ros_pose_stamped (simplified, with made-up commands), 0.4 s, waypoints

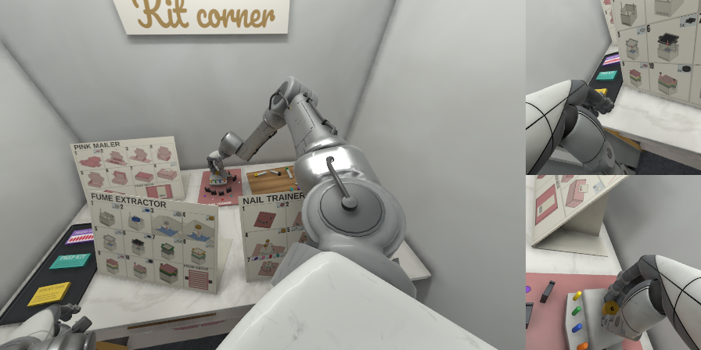R 712 -478 66, 0 1 -100, 100 10 0, 18, tips 16 35 134, 26 68 135, 7 70 135, -11 44 64. L 468 134 133, 0 0 -100, -100 0 0, 104, tips 9 10 133, 25 -112 135, 6 -113 135, -11 -113 131. Base. Head -53 41. Camera 105 -70 659, 45 -60 -66, -80 -61 0
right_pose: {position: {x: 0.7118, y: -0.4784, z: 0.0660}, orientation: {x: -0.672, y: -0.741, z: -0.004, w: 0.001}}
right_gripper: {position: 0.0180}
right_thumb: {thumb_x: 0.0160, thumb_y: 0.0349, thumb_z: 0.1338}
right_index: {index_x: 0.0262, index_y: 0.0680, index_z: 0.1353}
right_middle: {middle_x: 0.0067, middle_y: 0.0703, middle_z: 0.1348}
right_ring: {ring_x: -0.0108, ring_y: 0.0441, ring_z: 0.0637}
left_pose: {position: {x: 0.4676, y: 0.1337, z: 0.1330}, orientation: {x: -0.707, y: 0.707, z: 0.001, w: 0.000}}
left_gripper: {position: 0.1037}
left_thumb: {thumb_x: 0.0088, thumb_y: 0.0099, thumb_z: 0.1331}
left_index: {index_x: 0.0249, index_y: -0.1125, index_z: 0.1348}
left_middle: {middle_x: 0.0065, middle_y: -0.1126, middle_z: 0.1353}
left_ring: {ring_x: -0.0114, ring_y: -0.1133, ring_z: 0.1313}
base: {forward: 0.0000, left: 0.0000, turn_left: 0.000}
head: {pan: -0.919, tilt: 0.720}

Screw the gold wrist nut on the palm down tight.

right_pose: {position: {x: 0.7134, y: -0.4788, z: 0.0669}, orientation: {x: -0.923, y: -0.385, z: -0.003, w: -0.002}}
right_gripper: {position: 0.0034}
right_thumb: {thumb_x: 0.0167, thumb_y: 0.0474, thumb_z: 0.1301}
right_index: {index_x: 0.0246, index_y: 0.0611, index_z: 0.1327}
right_middle: {middle_x: 0.0067, middle_y: 0.0659, middle_z: 0.1335}
right_ring: {ring_x: -0.0108, ring_y: 0.0451, ring_z: 0.0607}
left_pose: {position: {x: 0.4684, y: 0.1341, z: 0.1327}, orientation: {x: -0.707, y: 0.707, z: 0.002, w: 0.000}}
base: {forward: 0.0000, left: -0.0001, turn_left: 0.000}
head: {pan: -0.917, tilt: 0.721}
